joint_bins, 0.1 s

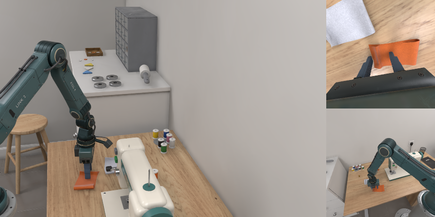R joints -3 53 105 0 22 59, 456 27 17, 0 0 -100, -82 -57 0, 48. Camera -417 -744 784, 81 42 -40, 47 -88 3

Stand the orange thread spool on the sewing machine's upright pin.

128 123 130 128 132 128 110
